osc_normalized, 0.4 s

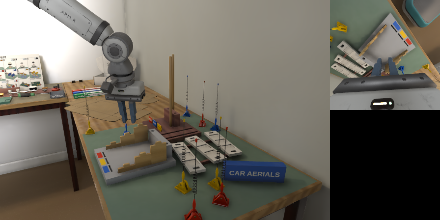R 587 -229 170, 13 13 -98, -70 71 0, 19. Base. Camera 326 -867 431, 50 80 -33, 85 -53 -1

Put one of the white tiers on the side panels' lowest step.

[0.003, -0.213, 0.045, 0.023, -0.013, 0.440, 0.66, 0.000, 0.000, 0.000]
